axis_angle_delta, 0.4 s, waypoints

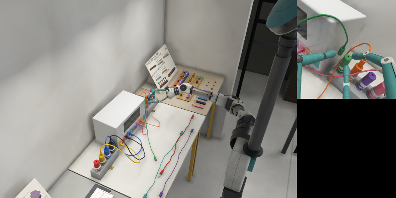R 770 -494 1027, 83 38 -42, 37 -92 -12, 36, tips 0 -34 199, 18 10 200, -16 9 200. Base. Camera -9 978 2341, 37 -69 -62, -88 -47 0

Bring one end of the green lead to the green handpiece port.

position: 0.0 0.0 0.0; rotation: -0.31 0.88 -0.37 0.7; gripper: 1.7; thumb: 0.0 0.3 0.0; index: -1.2 -0.7 -0.1; middle: 1.1 -0.6 -0.1
base: 0.0 0.0 0.0
